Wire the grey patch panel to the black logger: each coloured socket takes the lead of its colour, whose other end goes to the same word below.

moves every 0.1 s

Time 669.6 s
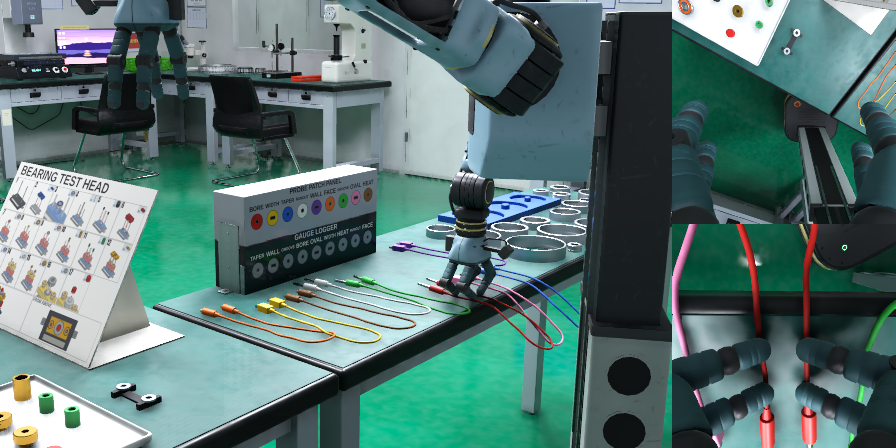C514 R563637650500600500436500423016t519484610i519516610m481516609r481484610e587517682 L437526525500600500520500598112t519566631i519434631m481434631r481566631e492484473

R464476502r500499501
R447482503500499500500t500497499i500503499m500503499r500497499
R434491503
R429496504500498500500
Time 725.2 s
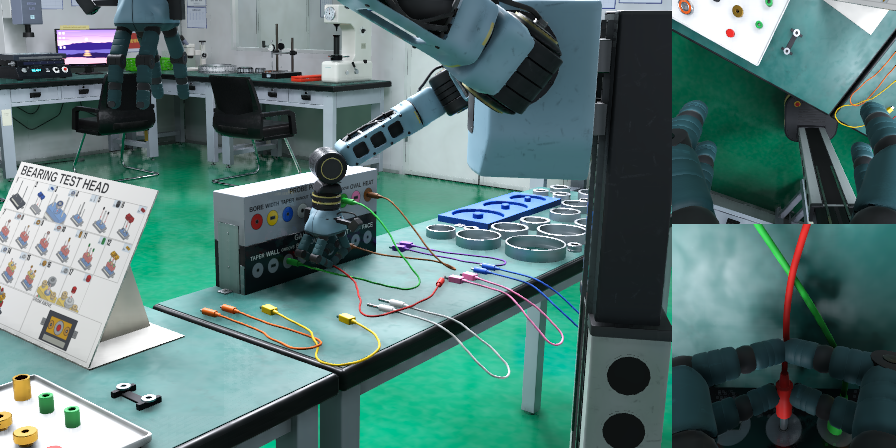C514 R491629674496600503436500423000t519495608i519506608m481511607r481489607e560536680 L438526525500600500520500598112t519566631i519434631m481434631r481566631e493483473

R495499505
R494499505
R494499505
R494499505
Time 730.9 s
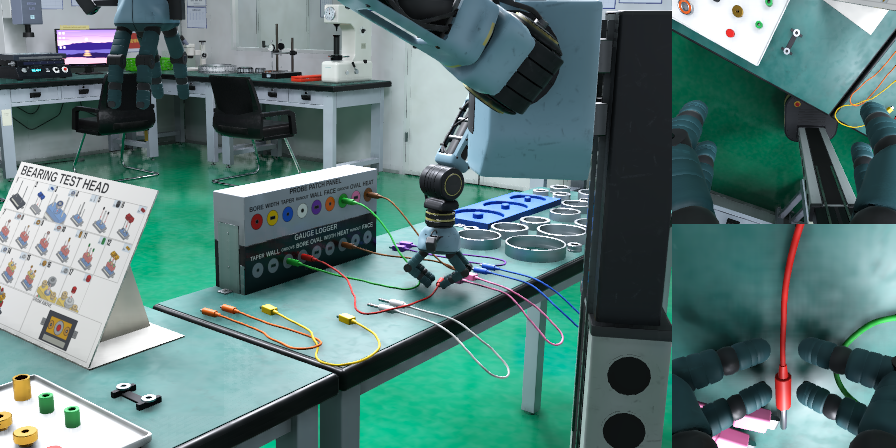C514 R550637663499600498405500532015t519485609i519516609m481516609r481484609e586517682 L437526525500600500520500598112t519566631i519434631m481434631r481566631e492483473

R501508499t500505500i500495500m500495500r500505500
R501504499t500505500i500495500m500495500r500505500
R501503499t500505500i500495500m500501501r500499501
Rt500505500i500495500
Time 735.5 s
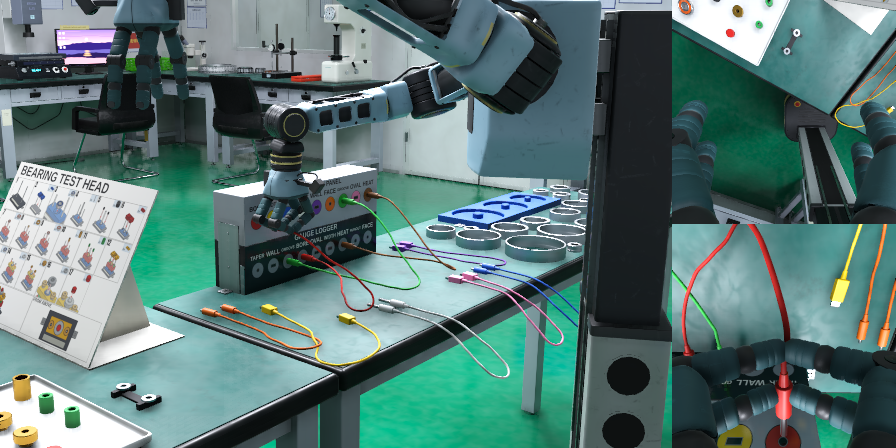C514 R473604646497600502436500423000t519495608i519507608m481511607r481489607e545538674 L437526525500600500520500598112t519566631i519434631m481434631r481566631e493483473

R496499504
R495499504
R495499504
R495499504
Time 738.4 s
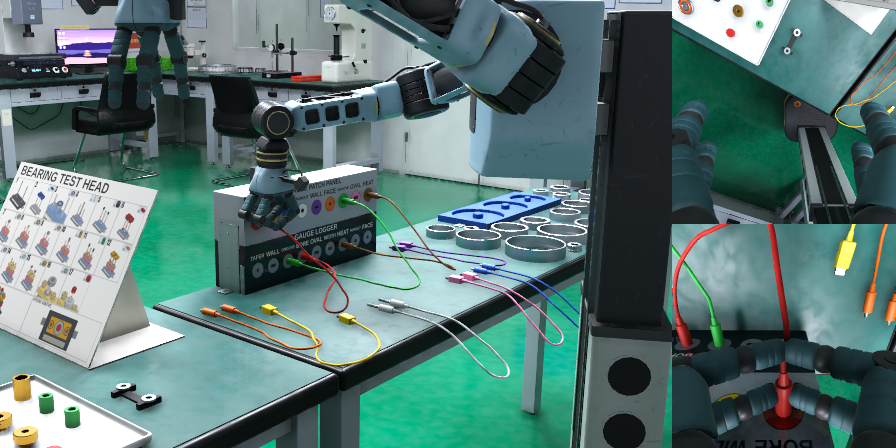C514 R466604652496600503435500424000t519495608i519507608m481510607r481489607e540538672 L438526525500600500520500598112t519566631i519434631m481434631r481566631e492483473

R500501502t500492500i500505500m500502500r500499500
Rt500489502i500510502m500506502r500495502
Rt500488503i500511502m500506502r500494502
R502498500t500493502m500506502
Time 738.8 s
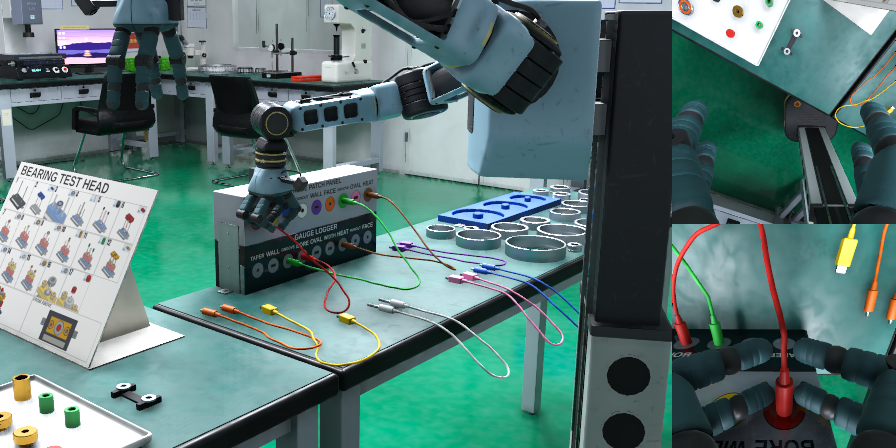C514 R465605653497600503435500424015t519484609i519515609m481516609r481484609e540538672 L437526525500600500520500598112t519566631i519434631m481434631r481566631e492483473

R508486496t500498500i500503500m500503501
R515473492t500499500i500503500m500502500r500498500
R530471485i500502500
R545477479t500499500
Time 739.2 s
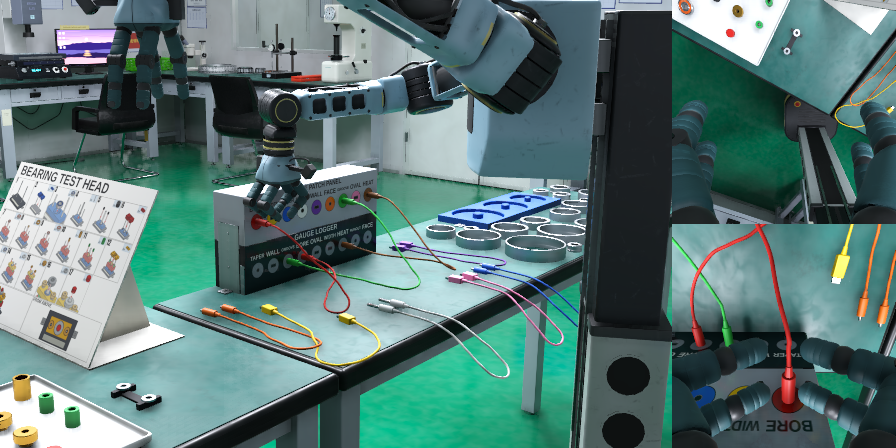C514 R471597650496600503435500424020t519482609i519518609m481518609r481482609e544536674 L437526525500600500520500598112t519566631i519434631m481434631r481566631e493483473

R556491474499499499500
R561503472499499498500
R561515472498499497500
R560524473
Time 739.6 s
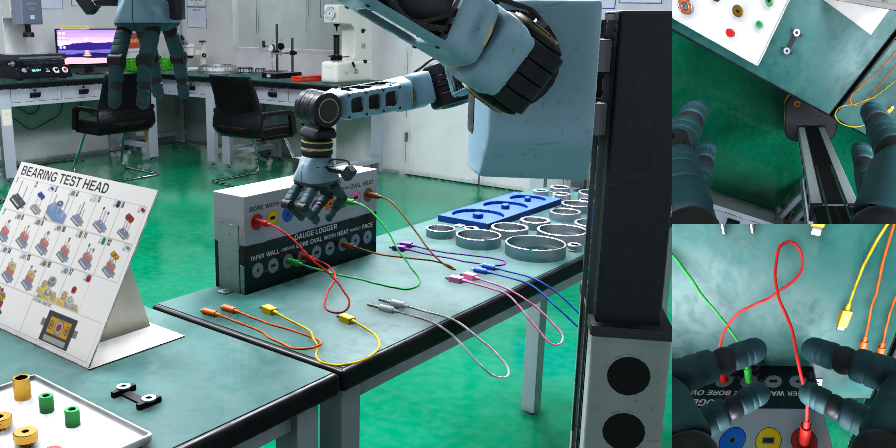C514 R490598641497600502436500423021t519482609i519519609m481518609r481482609e555534679 L438526525500600500520500598112t519566631i519434631m481434631r481566631e493483473

R557532475498499498500
R555537475498498498500
R554540476
R553540476499499498500
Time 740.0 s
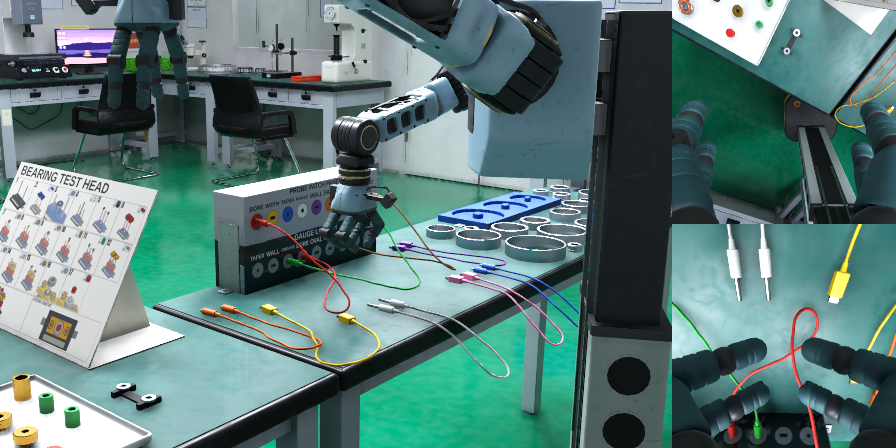C514 R508611633499600501437500422021t519482609i519519609m481518609r481482609e563534680 L437526525500600500520500598112t519566631i519434631m481434631r481566631e493483473

R551539477499499498500
R547536479
R540530482499499499500
R532524485e505507498
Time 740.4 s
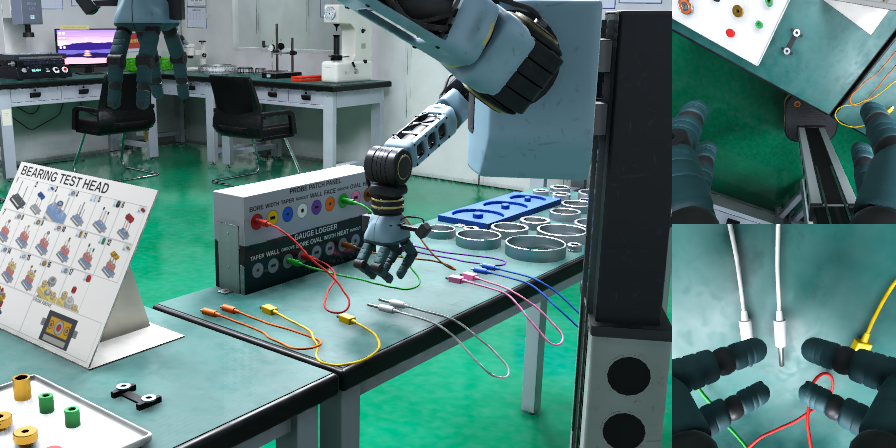C514 R522622626500600500438500422021t519482609i519519609m481518609r481482609e568538680 L437526525500600500520500598112t519566631i519434631m481434631r481566631e492483473

R521515490e502503499
hold
hold
hold
hold
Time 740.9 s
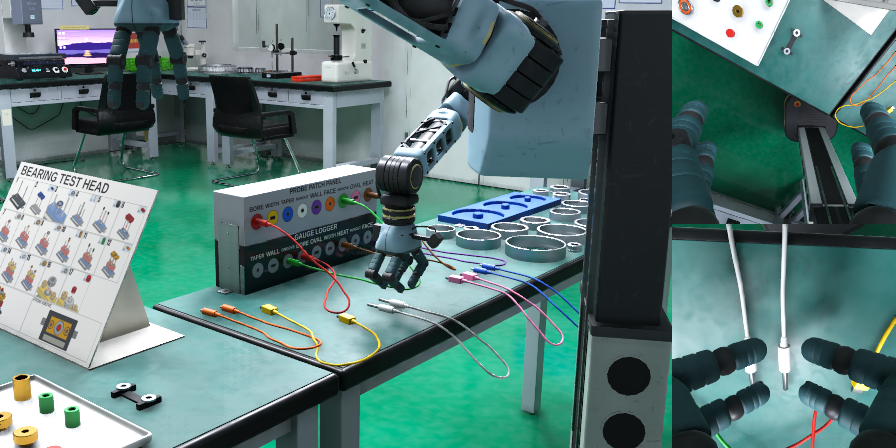C514 R526625624501600500438500421021t519482609i519519609m481518609r481482609e568538680 L437526525500600500520500598112t519566631i519434631m481434631r481566631e492483473

R502508499499499499500
R502516499
R503524498499499499500
R502526498499499499500
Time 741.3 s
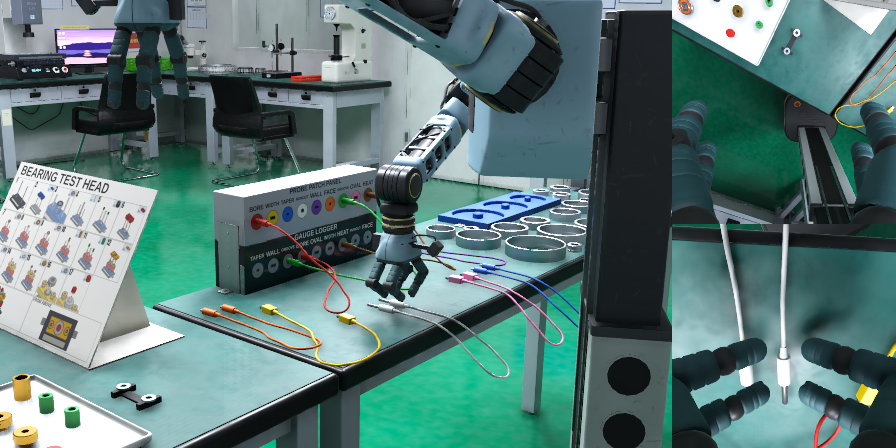C514 R527631624502600499439500421021t519482609i519519609m481518609r481482609e568540679 L437526525500600500520500598112t519566631i519434631m481434631r481566631e492483473

R502524499
R501521499t500505500i500495500m500495500r500505500
R502517500
R502513499t500505500i500495500m500495500r500505500
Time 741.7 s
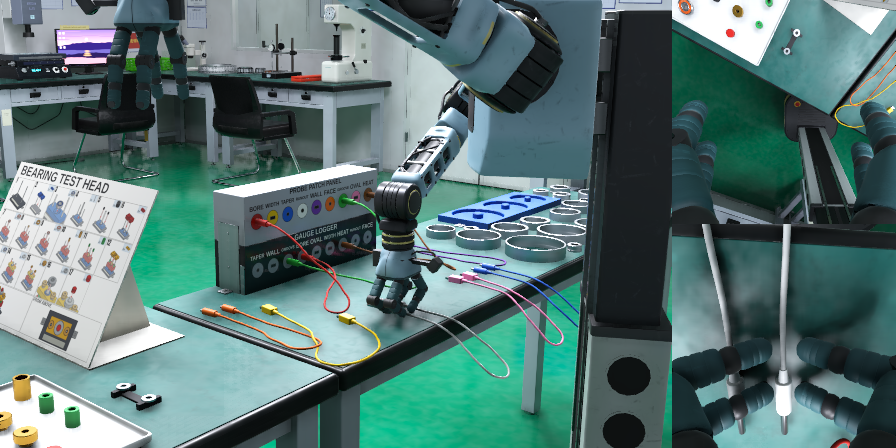C514 R527638624503600498439500420013t519486609i519515609m481515609r481485609e566544677 L437526525500600500520500598112t519566631i519434631m481434631r481566631e492483473

R501508500t500505500i500495500m500495500r500505500
Rt500505500i500495500m500495500r500505500
Rt500505500i500495500m500501501r500499501
Rt500505500i500495500
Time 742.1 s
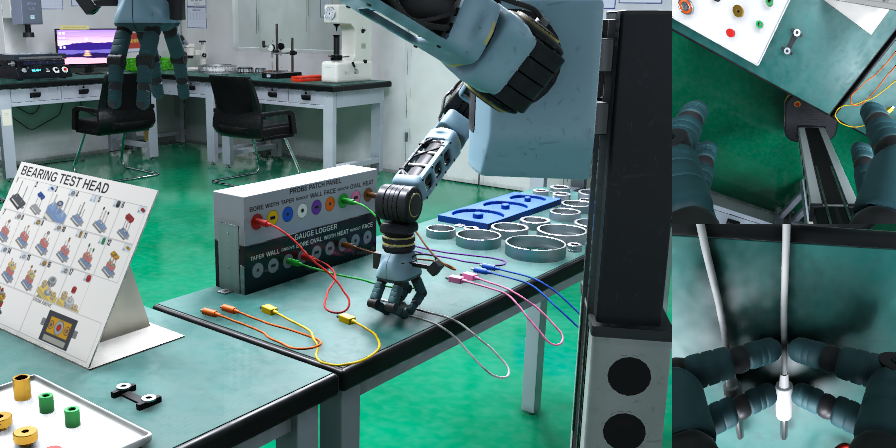C514 R527638623502600499439500420002t519492609i519510609m481512608r481488608e566545677 L438526525500600500520500598112t519566631i519434631m481434631r481566631e492483473

Rt500505500i500495500
Rt500505500i500495500
Rt500501500i500497500
Rt500504496i500493495m500493496r500507496
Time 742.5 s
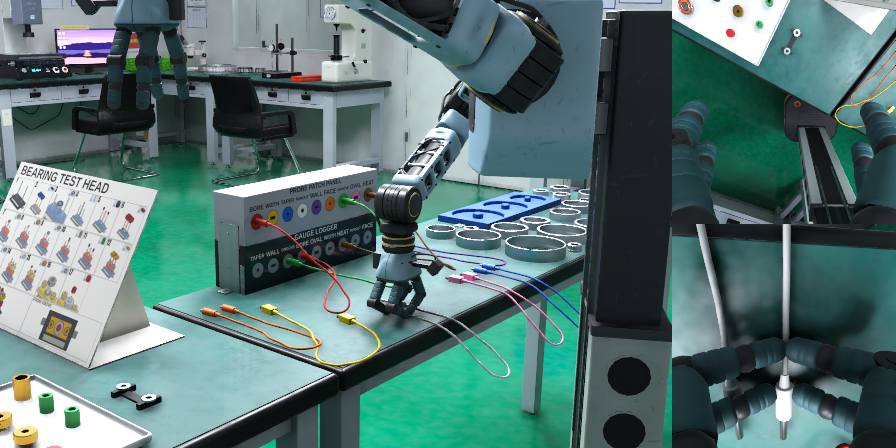C514 R527638623502600498439500420000t519494609i519508609m481513608r481487608e566545677 L437526525500600500520500598112t519566631i519434631m481434631r481566631e492483473

Rt500509493i500486489m500486491r500514491
Rt500512489i500482483m500482485r500518485
Ri500483484m500483487r500517487
Rm500484487
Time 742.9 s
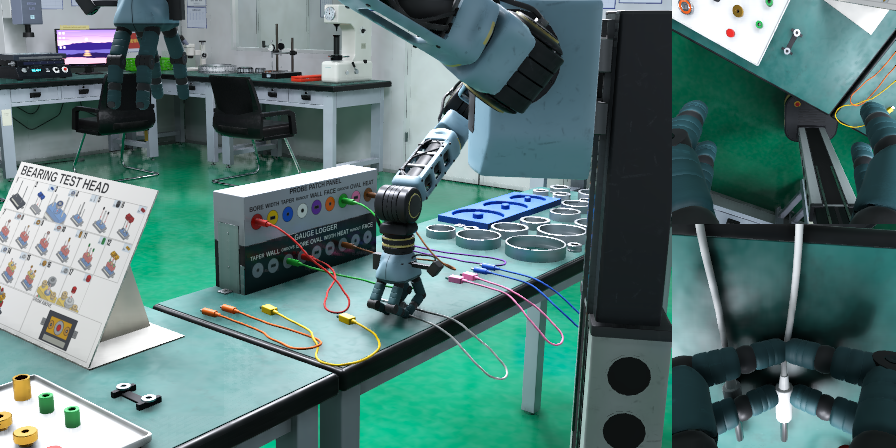C514 R527639624502600499439500420000t519495608i519507608m481511607r481489607e566545676 L437526525500600500520500598112t519566631i519434631m481434631r481566631e492483473

hold
Ri500484485
R501495500
R502484499
R502467499
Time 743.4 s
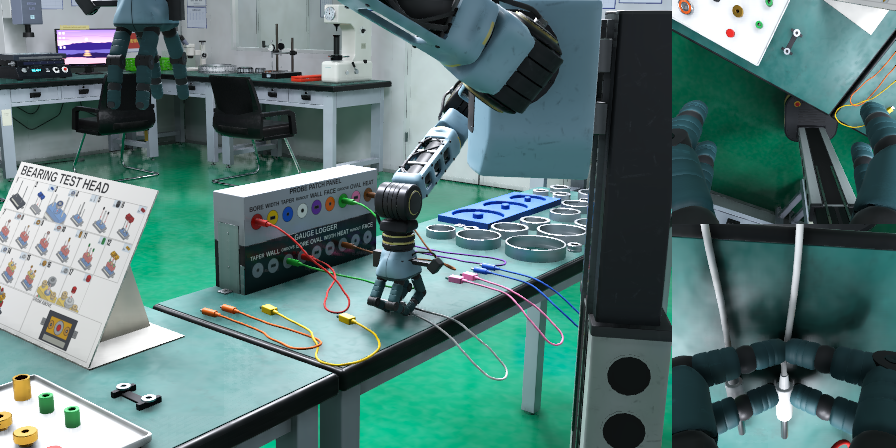C514 R527636624502600498439500420000t519495608i519507608m481511607r481489607e567544677 L437526525500600500520500598112t519566631i519434631m481434631r481566631e492483473

R503449498
R500439503
R493437513501501501500
R483445528
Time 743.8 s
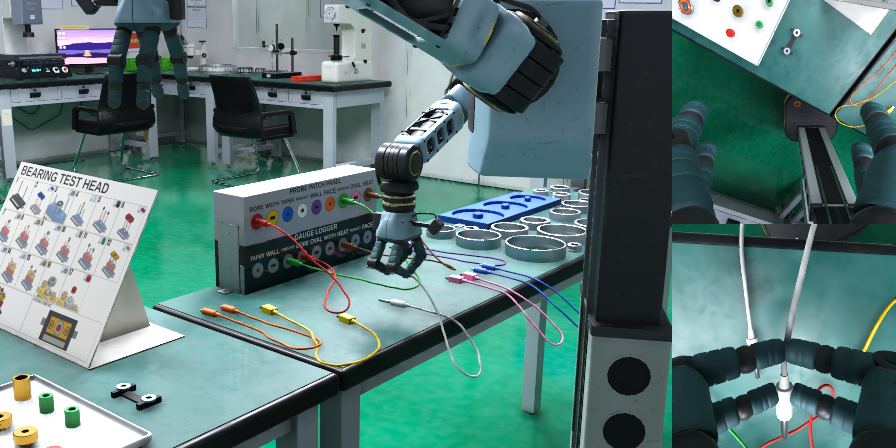C514 R526617626501600499439500421000t519495608i519507608m481511607r481489608e570535681 L438526525500600500520500598112t519566631i519434631m481434631r481566631e492483473

R474457542501502501500
R467468551
R463475556501502501500
R462479558501502501500
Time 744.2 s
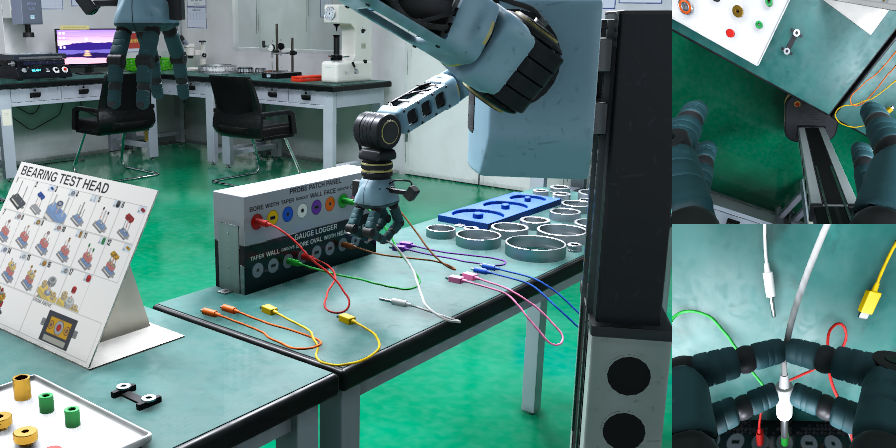C514 R515607642501600499437500422000t519495608i519507608m481511607r481489608e574525683 L437526525500600500520500598112t519566631i519434631m481434631r481566631e492483473

R462481558501502502500
R462485557501502502500
R463490556
R466498549
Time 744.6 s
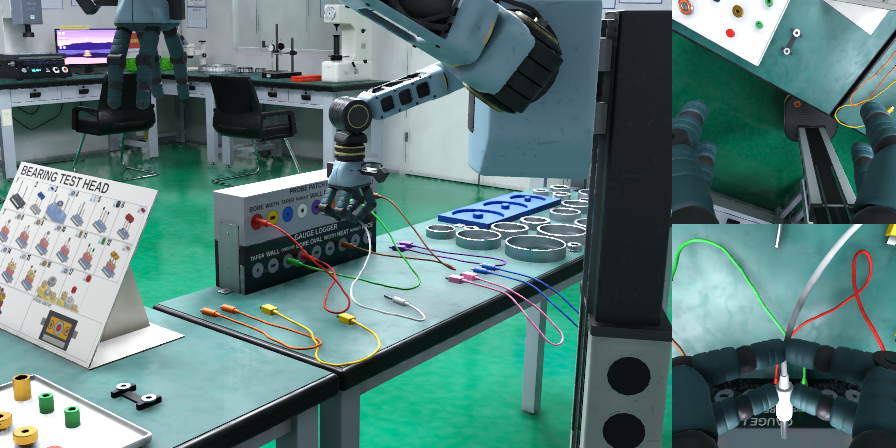C514 R503602661499600500436499423000t519495608i519507608m481511607r481489608e573523683 L437526525500600500520500598112t519566631i519434631m481434631r481566631e492483473

R471506538
R480510525
R489508512
R496504504
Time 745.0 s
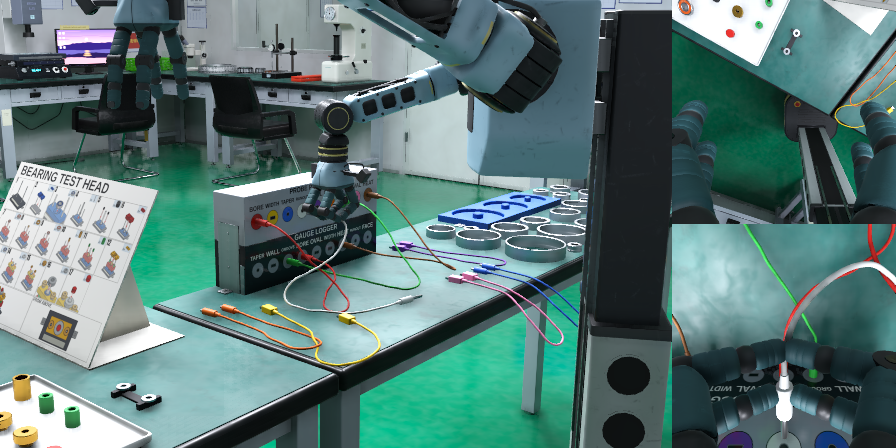C514 R496605670499600500436499423000t519495608i519507608m481511607r481489608e569527683 L437526525500600500520500598112t519566631i519434631m481434631r481566631e492483473

hold
hold
R501499499501500501500
hold
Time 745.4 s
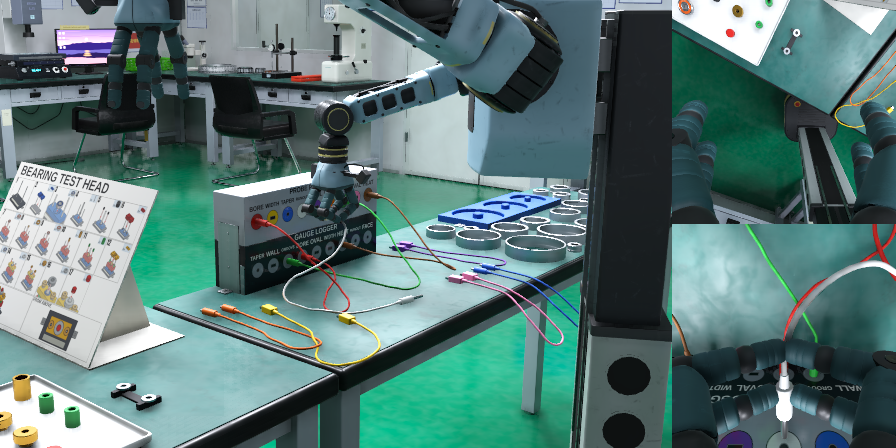C514 R496605670499600500436500423000t519495608i519507608m481511607r481489608e569527683 L437526525500600500520500598112t519566631i519434631m481434631r481566631e493483473

hold
hold
R500499500500501499500
R499497501
R497496502500501499500
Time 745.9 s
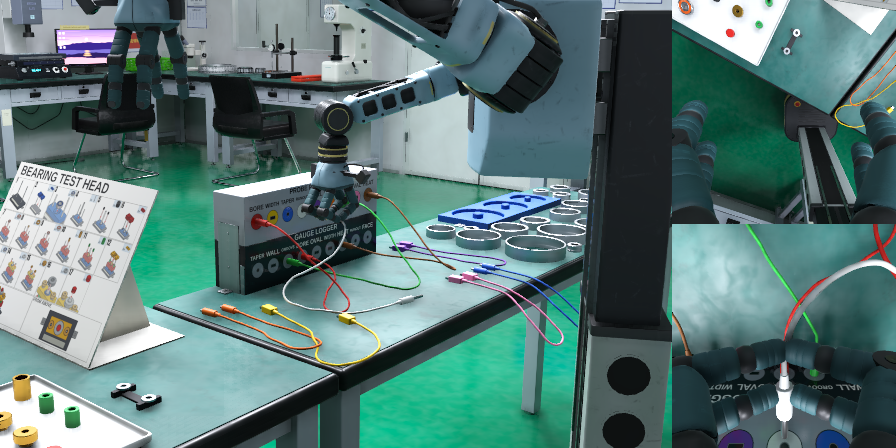C514 R496605670499600501435500424000t519495608i519507608m481511607r481489608e568527683 L438526525500600500520500598112t519566631i519434631m481434631r481566631e492483473

R496496502
R495498503
R496499504
R496499504
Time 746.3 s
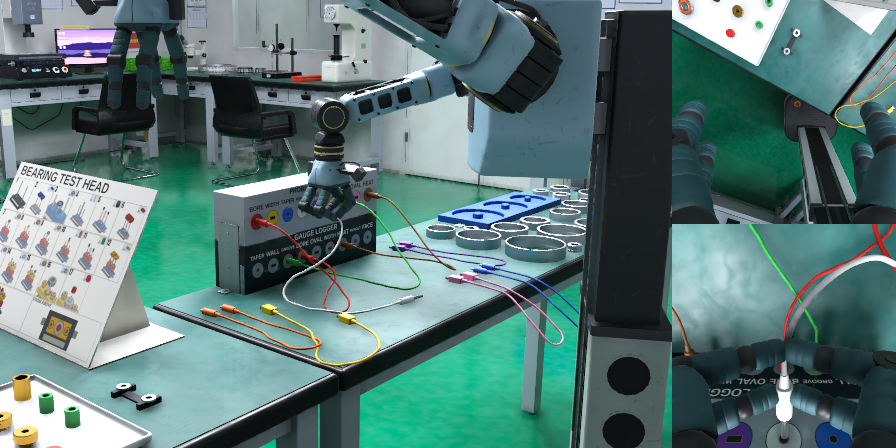C514 R494604671500600501435500424000t519495608i519507608m481511607r481489608e567528682 L437526525500600500520500598112t519566631i519434631m481434631r481566631e492483473

R496499504
R495499504
R495499504
R495499504
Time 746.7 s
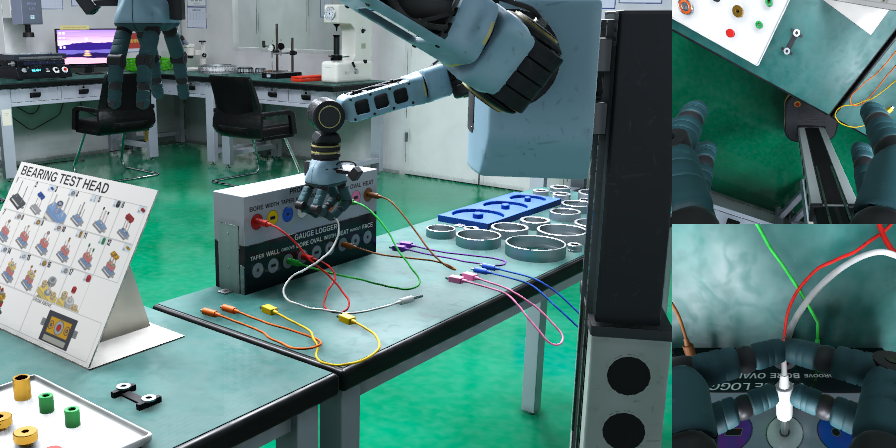C514 R492604673500600501435500424000t519495608i519507608m481511607r481489608e566528682 L437526525500600500520500598112t519566631i519434631m481434631r481566631e493483473

R495499504
R495499505
R494499505
R494500505
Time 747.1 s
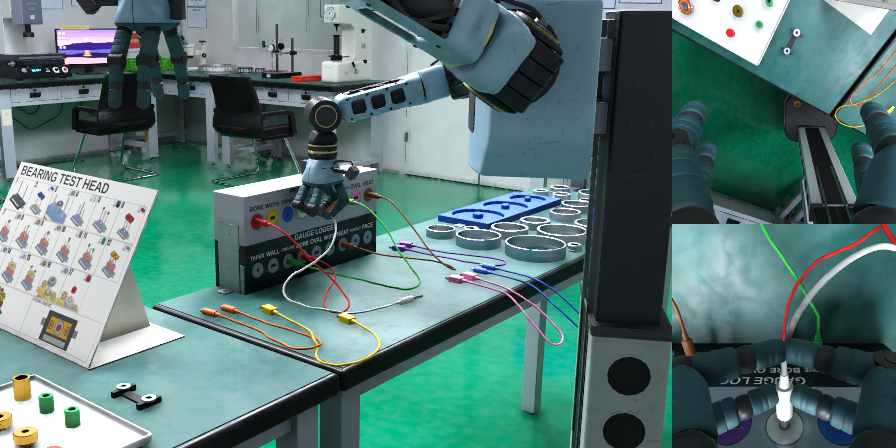C514 R491604674500600501435500424000t519495608i519507608m481511607r481489608e565529682 L438526525500600500520500598112t519566631i519434631m481434631r481566631e492483473

R494500505
R494499506
R493499507e491500499
R493499508
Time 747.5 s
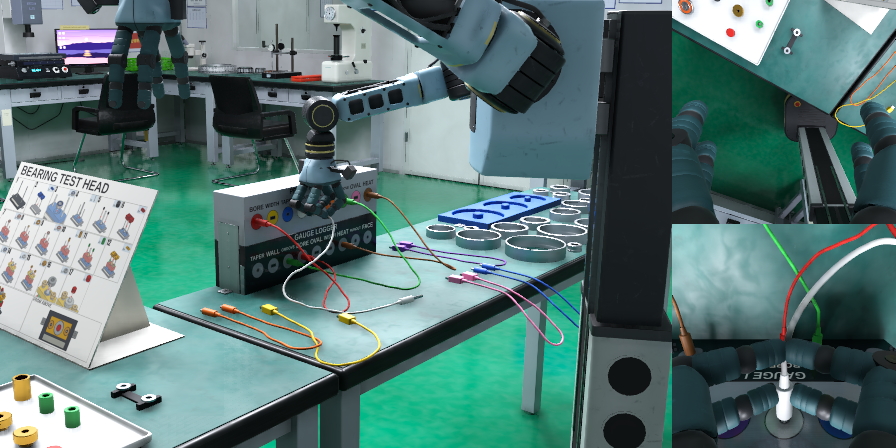C514 R489604676500600501435500424000t519495608i519507608m481511607r481489608e563530682 L438525525500600500520500598112t519566631i519434631m481434631r481566631e492483473

R493500507
R493500507
R493499506
R493499507
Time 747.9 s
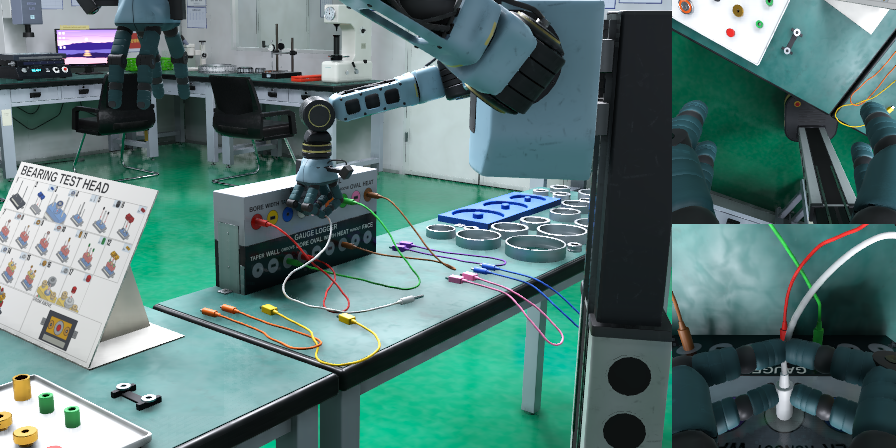C514 R488604677500600501435500424000t519495608i519507608m481511607r481489608e562530681 L438525525500600500520500598112t519566631i519434631m481434631r481566631e492483473

hold
R493500507
R493500507
R499501502
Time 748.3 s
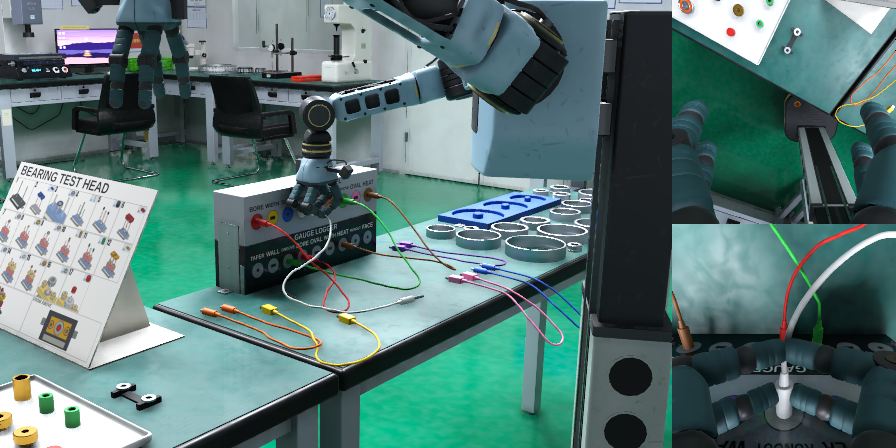C514 R488604677499600501435500424000t519495608i519507608m481511607r481489608e561530681 L438525524500600500520500598112t519566631i519434631m481434631r481566631e492483473

hold
hold
hold
hold
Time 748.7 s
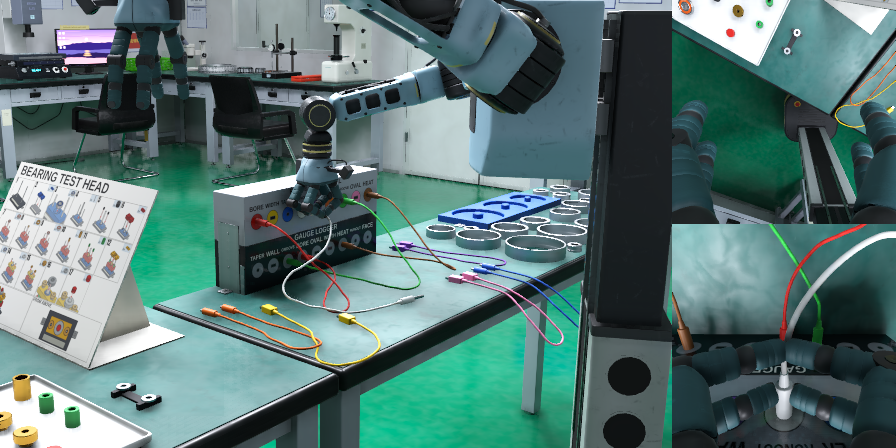C514 R488604677499600501435500424000t519495608i519507608m481511607r481489608e562529682 L438526525500600500520500598112t519566631i519434631m481434631r481566631e492483473

hold
R498500502t500509492i500485487m500486489r500515488
R499500502t500501497i500494494m500493495r500507494
Rt500492501i500505500m500502501r500498500
Rt500488501i500510501m500506502r500495501
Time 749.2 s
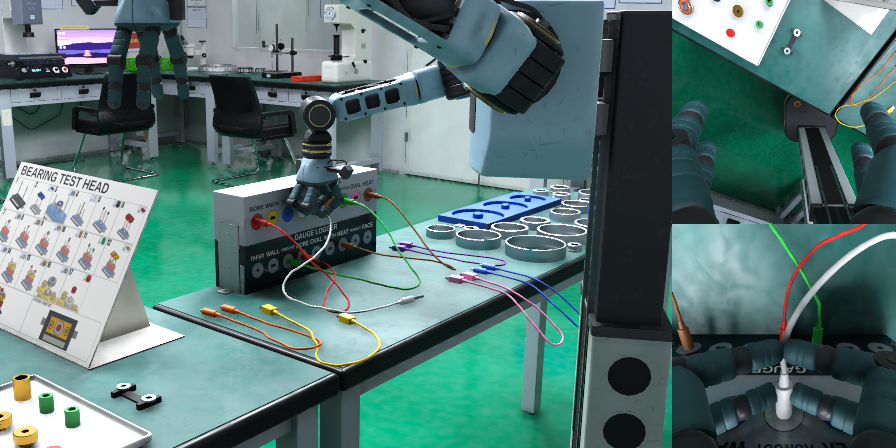C514 R488604677499600501435500424001t519491608i519509607m481512608r481487608e562529682 L438526525500600500520500598112t519566631i519434631m481434631r481566631e492483473

R500500501t500488502i500511502m500506502r500494501
R502498499t500493501m500505502
R507485494500501500500t500498501i500503501m500502501r500498501
R513472487500504500500t500499500i500502500m500502500r500498500
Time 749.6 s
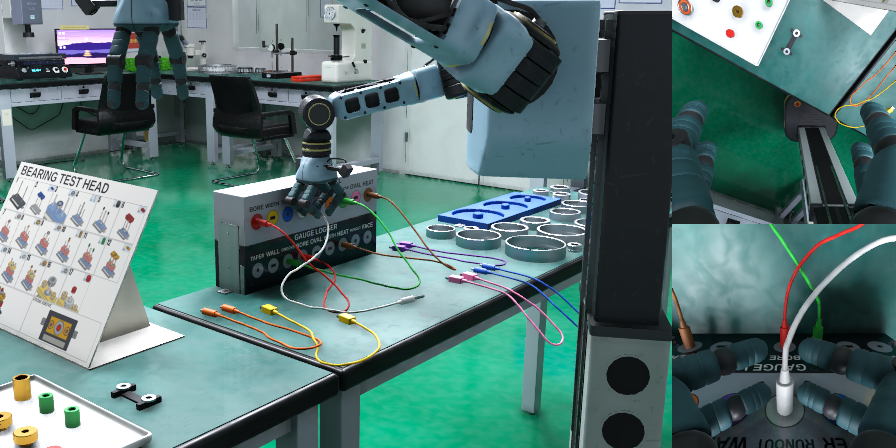C514 R488602677499600501435500424019t519482609i519517609m481517609r481483609e563529682 L437526526500600500520500598112t519566631i519434631m481434631r481566631e492483473

R525470475500516500500
R536479464500530499500
R543494458499541499500
R543506457499547499500
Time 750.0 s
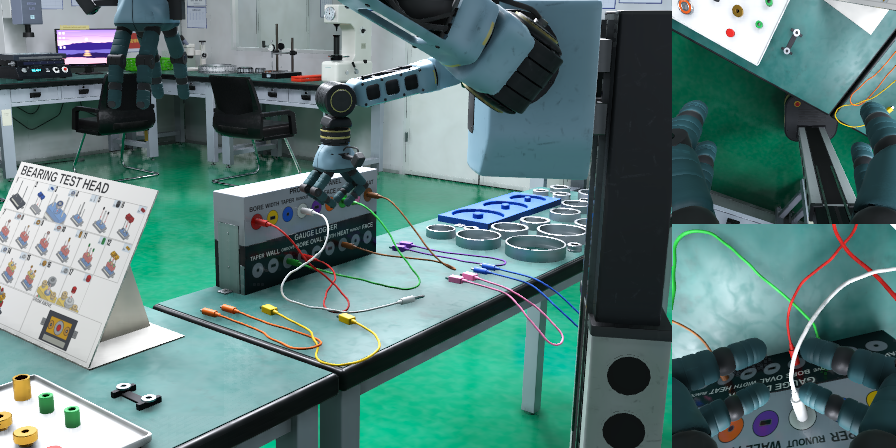C514 R499596666500600501414500449021t519481609i519518609m481518609r481482609e570523683 L438526525500600500520500598112t519566631i519434631m481434631r481566631e493483473

R540516459499549499500
R537521462499550499500
R535525465499550499500
R534527466499550500500
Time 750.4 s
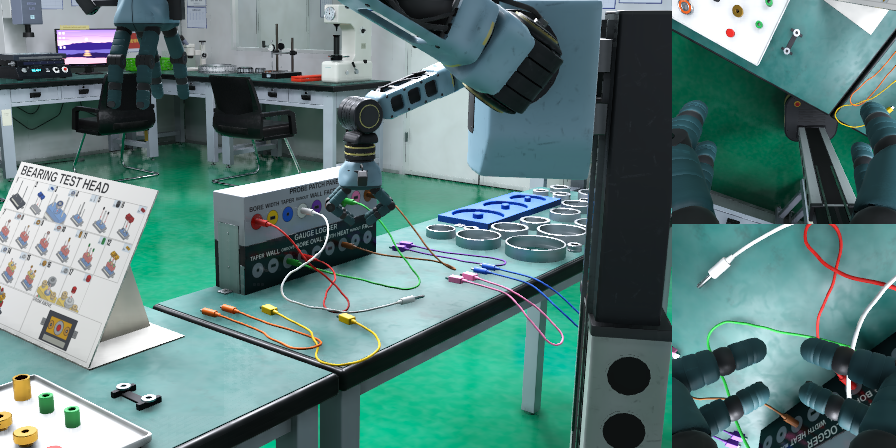C514 R511603653501600501400501503021t519481609i519518609m481518609r481481609e575522683 L437526525500600500520500598112t519566631i519434631m481434631r481566631e492483473

R534529466499550500500
R534531466499549500500
R534535467499548500500
R531538469499545500500
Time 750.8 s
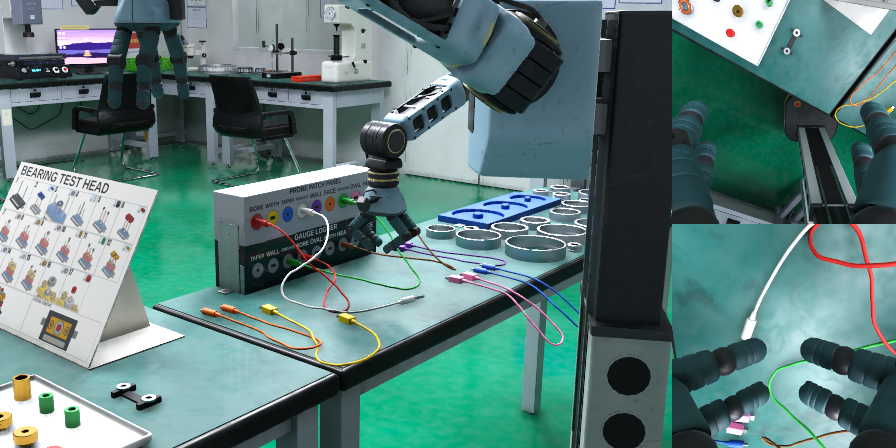C514 R522614643501600500417501556021t519481609i519518609m481518609r481481609e576524683 L438526525500600500520500598112t519566631i519434631m481434631r481566631e492483473

R524538476500536500500
R516535484500526500500
R508524492500515500500
R504513497
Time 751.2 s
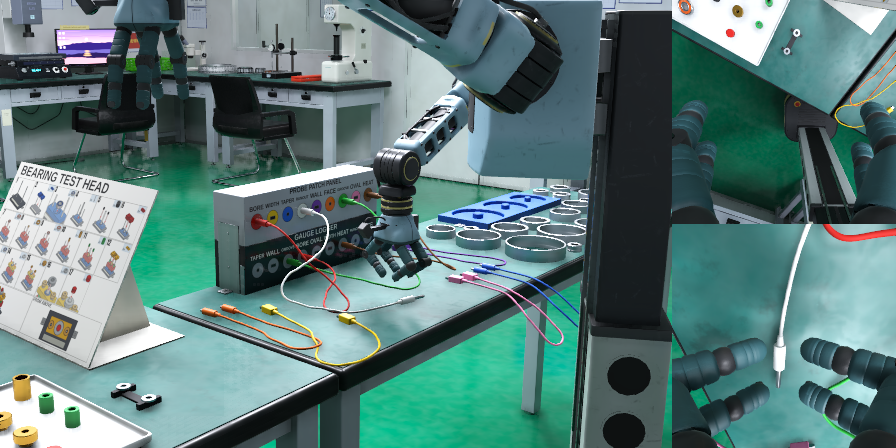C514 R526625637501600499437501577021t519481609i519518609m481518609r481481609e575530682 L437526525500600500520500598112t519566631i519434631m481434631r481566631e492483473

hold
hold
hold
R501507499500501501500
R501516498499502502500
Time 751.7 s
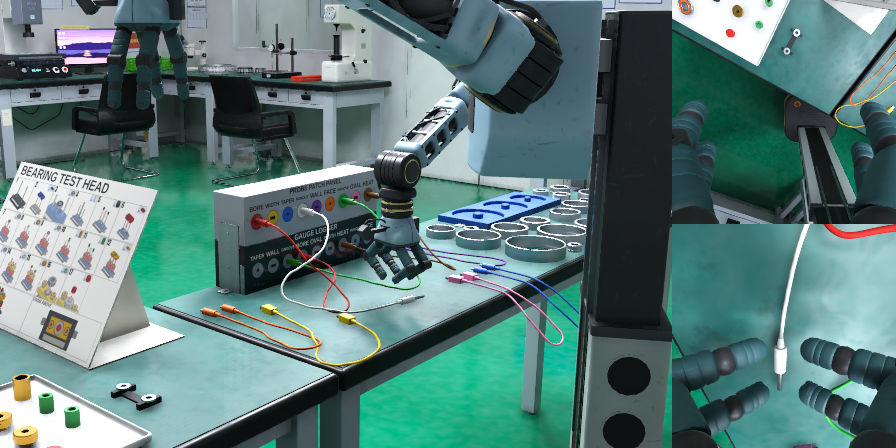C514 R527626637501600499437501578021t519481609i519518609m481518609r481481609e575531682 L437526525500600500520500598112t519566631i519434631m481434631r481566631e492483473

R501524497499503503500
R501527497499503503500e493513496
R501525498
R501520499t500505500i500495500m500495500r500505500
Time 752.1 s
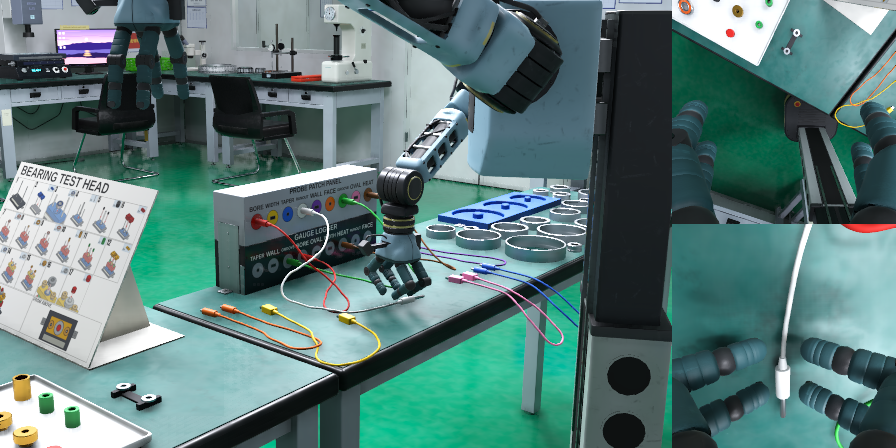C514 R527634637498600498440500580021t519481609i519518609m481518609r481481609e573535681 L437526525500600500520500598112t519566631i519434631m481434631r481566631e492483473

R501516499
R501513499t500505500i500495500m500495500r500505500
Rt500505500i500495500m500495500r500505500
Rt500505500i500495500m500495500r500505500
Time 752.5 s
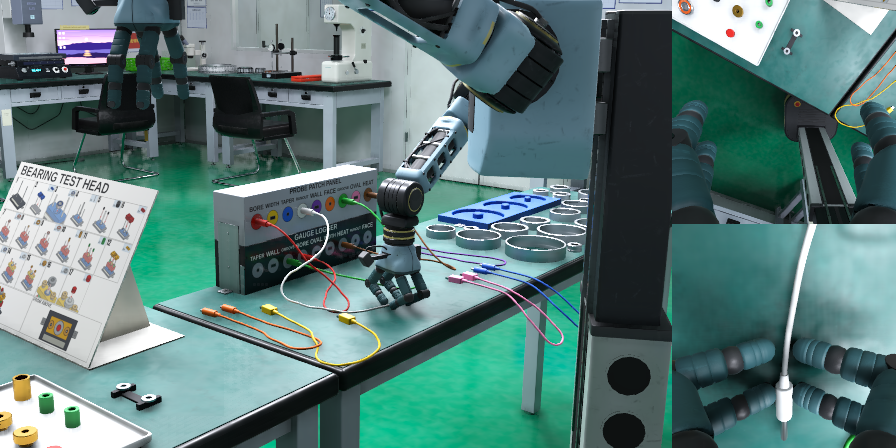C514 R527638636498600498440500580009t519487609i519513609m481513608r481487608e572538680 L438526525500600500520500598112t519566631i519434631m481434631r481566631e492483473

R501503500t500505500i500495500m500501501r500499501
Rt500505500i500495500
Rt500505500i500495500
Rt500505500i500495500
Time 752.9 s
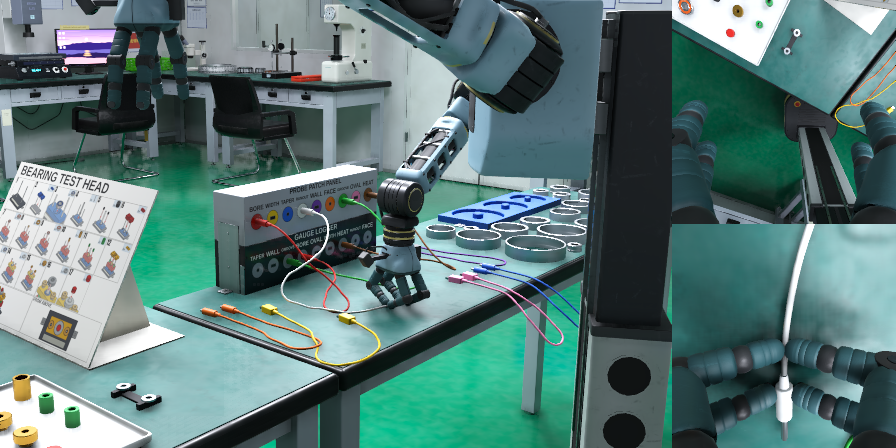C514 R527638636498600498440500580000t519493609i519508609m481513608r481487608e572538680 L437526525500600500520500598112t519566631i519434631m481434631r481566631e492483473

Rt500503500i500499500
Rt500504497i500493495m500493497r500507497
Rt500508492i500486489m500486491r500514491
Rt500512489i500482483m500482486r500518486
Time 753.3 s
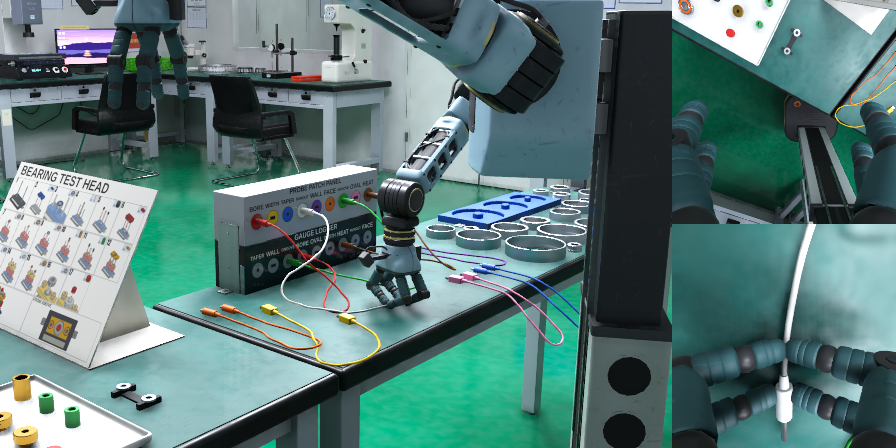C514 R527638636498600498440500580000t519495609i519508609m481511607r481488607e572538680 L438526525500600500520500598112t519566631i519434631m481434631r481566631e492483473

Rt500511490
hold
Ri500483485
hold
R501495500
R502483499
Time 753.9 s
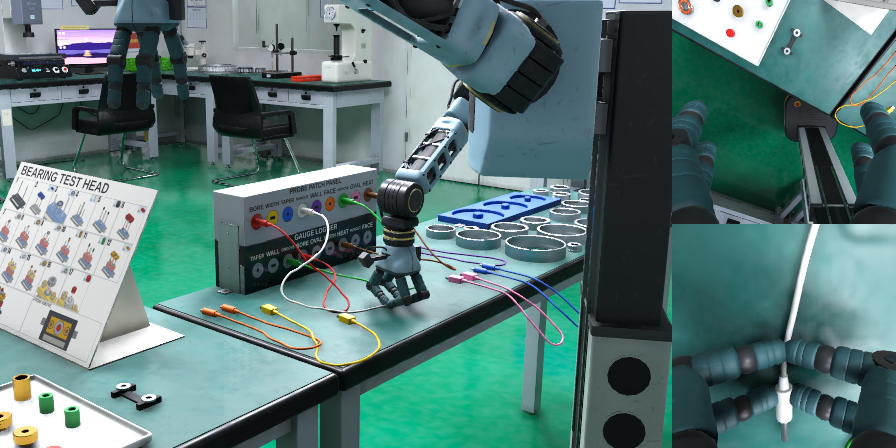C514 R527638636498600498440500580000t519495608i519507608m481511607r481489607e572538680 L437526525500600500520500598112t519566631i519434631m481434631r481566631e492483473

R502466499500493500500
R502448498500480500500
R502438498501467500500
R500433498501458500500
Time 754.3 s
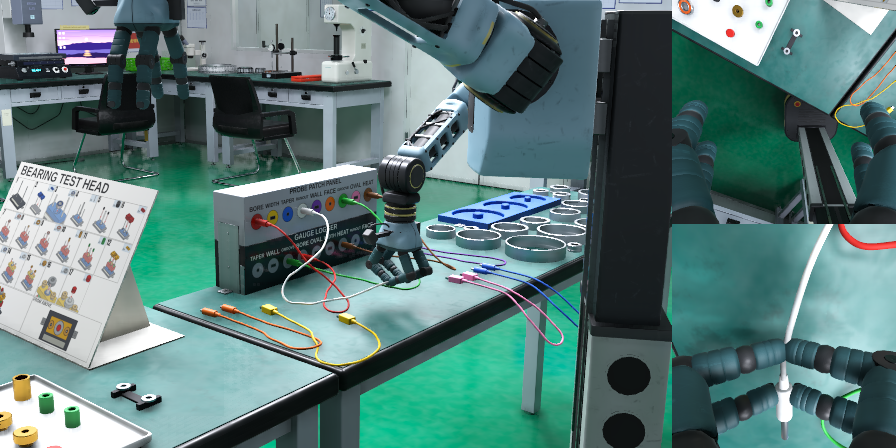C514 R527625636498600498427500569000t519495608i519507608m481511607r481489607e575530682 L437526525500600500520500598112t519566631i519434631m481434631r481566631e492483473

R494436502501453499500
R485441508501450499500
R485447520501450499500
R493453536501450499500
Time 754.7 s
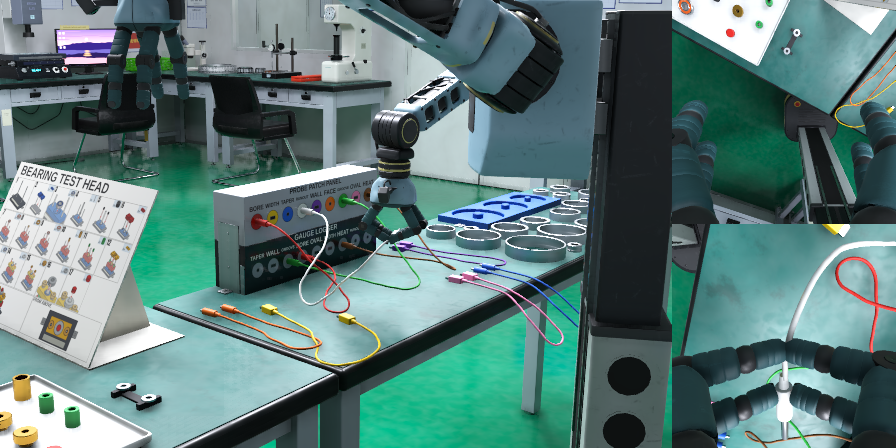C514 R523605639499600499402499522000t519495608i519507608m481511607r481489607e579520683 L437526525500600500520500598112t519566631i519434631m481434631r481566631e492483473

R506461548501452499500
R518471554501453500500
R520481558501457500500e538462487
R514490563501460500500
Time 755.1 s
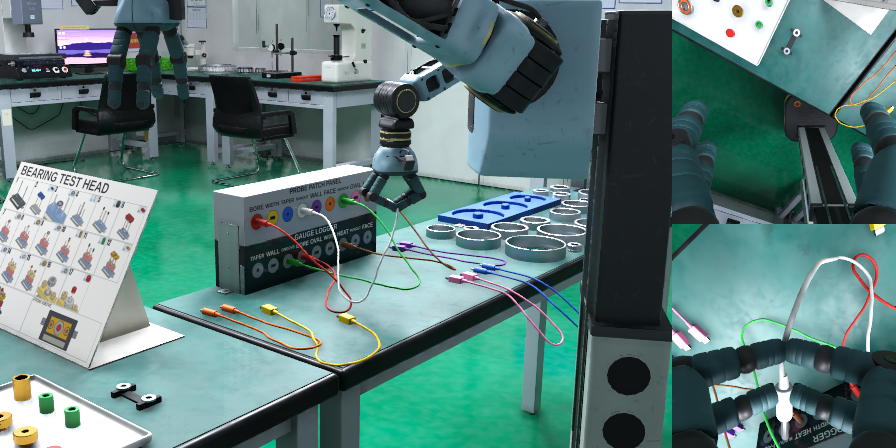C514 R527594655500600499405499469000t519495608i519507608m481511607r481489607e591505681 L438526525500600500520500598112t519566631i519434631m481434631r481566631e492483473

R507495568501465500500
R502498571501469500500
R501500572502474500500
R501501572502478501500
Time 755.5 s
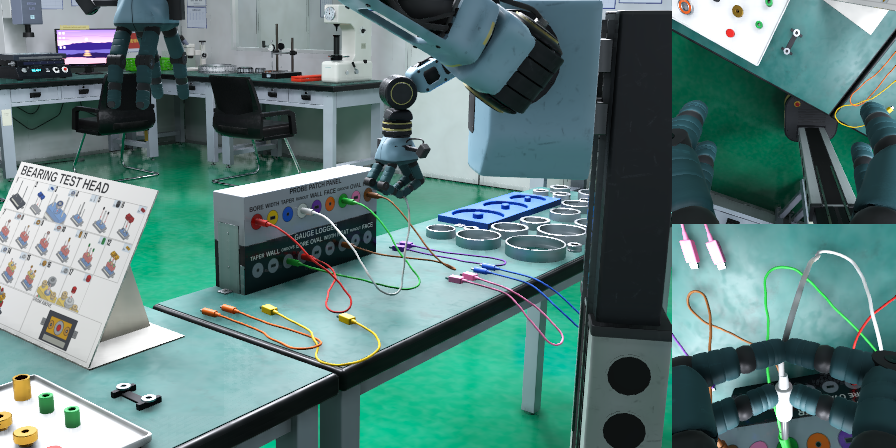C514 R528593678500600499423499437000t519495608i519507608m481511607r481489607e596501678 L437526525500600500520500598112t519566631i519434631m481434631r481566631e492483473

R502510565502483501500
R501526555502487501500
R499545538
R497559522
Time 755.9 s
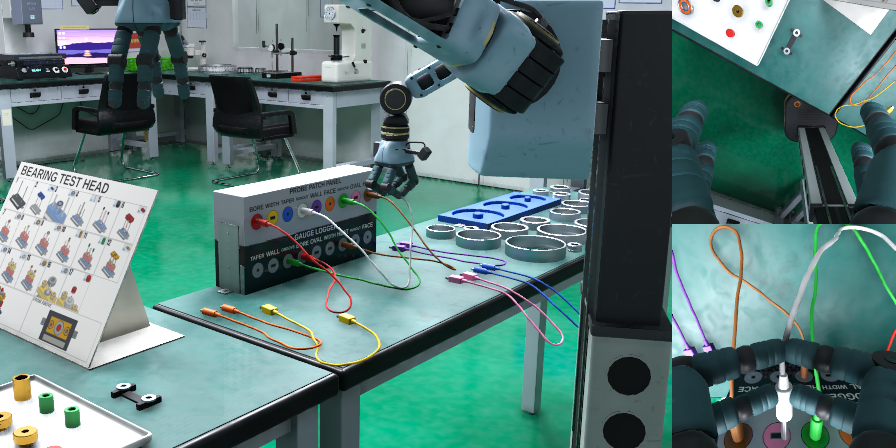C514 R528600698499600500434499425000t519495608i519507608m481511607r481489607e592505680 L438526525500600500520500598112t519566631i519434631m481434631r481566631e492483473

R497567510
R497567504
R495560503
R492548505
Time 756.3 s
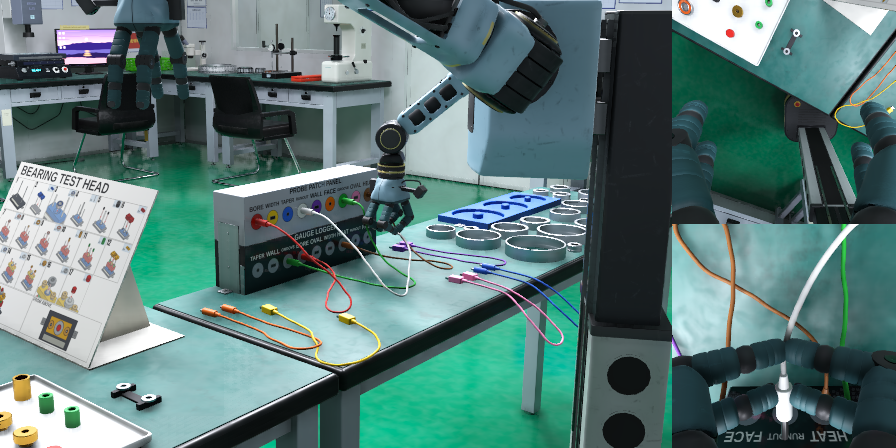C514 R527621701499600500435500424000t519495608i519507608m481511607r481489607e583516683 L437526525500600500520500598112t519566631i519434631m481434631r481566631e492483473

R491533505
hold
hold
R500501499
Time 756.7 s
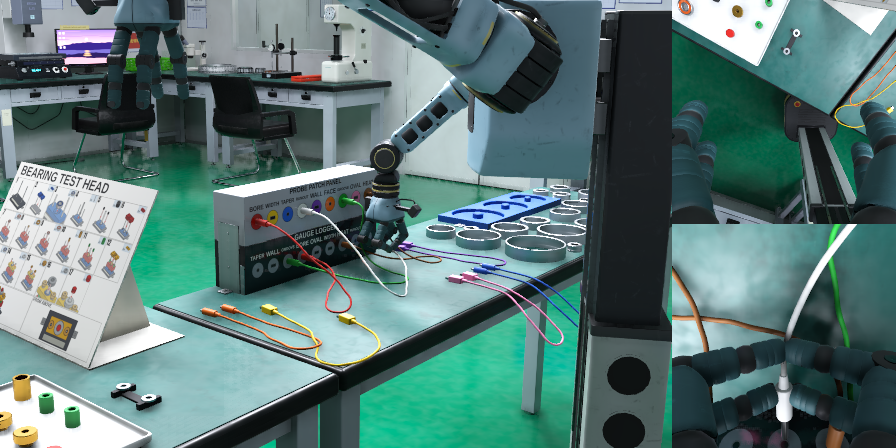C514 R525630703499600501435500424000t519495608i519507608m481511607r481489607e579522683 L437526526500600500520500598112t519566631i519434631m481434631r481566631e492483473

hold
hold
hold
R499499500499500499500
